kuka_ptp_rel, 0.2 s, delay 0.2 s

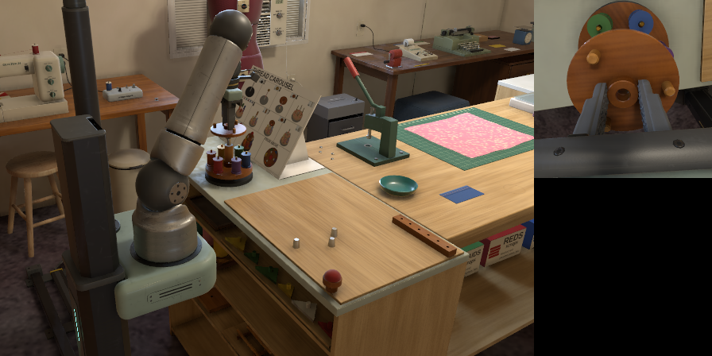R joints -17 34 43 92 -26 64 70, 412 397 184, 0 0 -100, -7 -100 0, 29. Torso joints 565. Base. Camera -342 -1039 786, 48 76 -44, 85 -52 3

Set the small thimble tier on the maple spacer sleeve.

PTP_REL {A1 -0.29, A2 0.63, A3 -0.55, A4 0.64, A5 -0.46, A6 -1.23, A7 0.30}
GRIP(0.3)
